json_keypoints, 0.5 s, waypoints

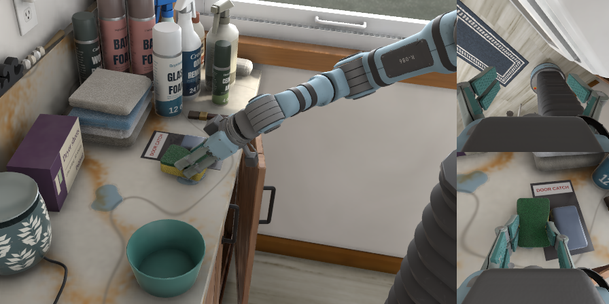R 373 -574 37, 35 -57 -74, -81 -58 7, 50. L 552 212 183, 0 0 -100, 0 -100 0, 120. Camera 810 152 717, -47 -64 -61, -83 56 6
{"right": {"points": [332.0, -504.9, 125.8, 402.0, -553.5, 34.3, 344.9, -594.2, 39.3]}, "left": {"points": [552.0, 212.3, 302.6, 552.0, 142.3, 182.6, 551.9, 282.3, 182.6]}}

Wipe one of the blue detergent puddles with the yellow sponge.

{"right": {"points": [327.9, -501.9, 124.3, 397.1, -550.8, 32.6, 341.3, -590.6, 37.5]}, "left": {"points": [552.2, 211.6, 302.7, 552.2, 141.7, 182.7, 552.2, 281.7, 182.7]}}
